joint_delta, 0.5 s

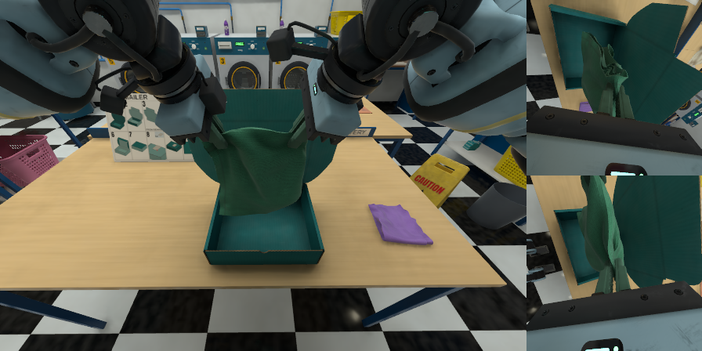R joints 124 30 -64 112 -94 95 -12, 479 -58 346, 41 30 -86, 90 1 43, 7. L joints 135 34 -77 112 -88 88 -12, 481 79 343, 42 -22 -88, 90 0 43, 7. Torso joints 419. Base. Head 0 42. Camera 191 0 513, 74 0 -67, 0 -100 0

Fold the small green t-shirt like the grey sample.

R500500500500500500500499 L500501500500501500500497 B500500500
